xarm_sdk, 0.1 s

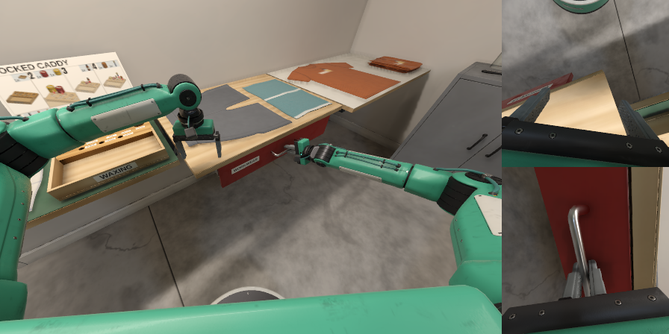R 768 -226 59, 76 50 -42, 35 23 91, 12. L 578 136 210, 0 0 -100, 0 100 0, 110. Base. Camera 135 -6 588, 70 -4 -71, -6 -100 0
right.set_servo_cartesian([768.2, -226.0, 59.4, 114.8, -0.2, 123.6])
right.set_gripper_position(91)
left.set_servo_cartesian([578.0, 136.2, 209.6, 179.9, -0.1, -180.0])
left.set_gripper_position(850)
base.move(0.0, 0.0, 0.0)

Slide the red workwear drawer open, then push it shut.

right.set_servo_cartesian([770.7, -225.4, 59.2, 114.8, -0.2, 123.3])
right.set_gripper_position(4)
left.set_servo_cartesian([578.2, 136.0, 209.3, 180.0, 0.0, -180.0])
base.move(-0.1, -0.1, 0.0)
